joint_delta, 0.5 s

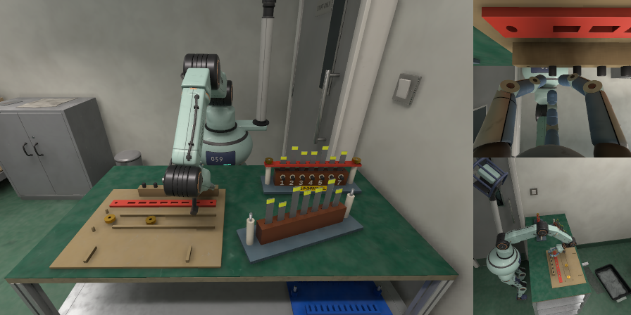R joints 5 59 69 -4 106 116, 409 -49 77, -85 0 -53, -27 -87 42, 23, tips 0 -20 146, 17 10 146, -17 10 147. Torso joints 313. Base. Camera 1039 66 493, -88 1 -47, 1 100 0

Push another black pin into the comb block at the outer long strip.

R500516495501490501499t500500500i499500500m501500499
